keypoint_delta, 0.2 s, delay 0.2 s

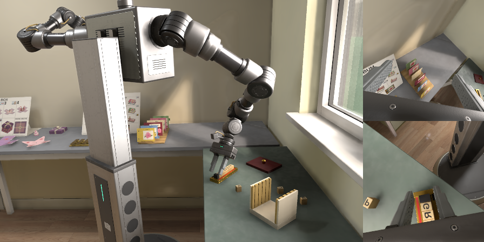R 123 559 1083, -42 79 -45, -74 0 68, 36. L -451 -4 1729, 71 60 36, 55 -16 -82, 110. Base. Camera 1370, -2 28 96, 100 5 0

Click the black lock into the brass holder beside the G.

R514439515498499499499499499 B500500500
